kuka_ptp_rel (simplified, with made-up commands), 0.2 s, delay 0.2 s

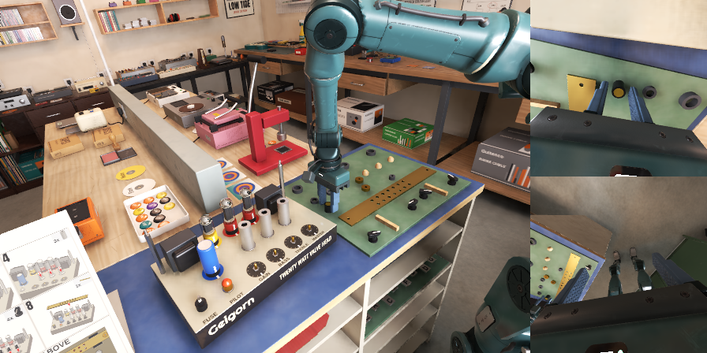R joints 102 12 -85 79 -80 99 -112, 481 -11 324, 0 0 -100, 0 -100 0, 110. L joints 5 110 -65 109 98 -28 136, 194 542 34, 0 -1 -100, 70 71 -1, 36. Torso joints 502. Base. Camera -475 520 542, 82 24 -52, 21 -97 -12

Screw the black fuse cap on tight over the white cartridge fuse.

L: PTP_REL {A1 0.00, A2 -0.08, A3 0.00, A4 -0.10, A5 0.01, A6 -0.01, A7 -0.05}
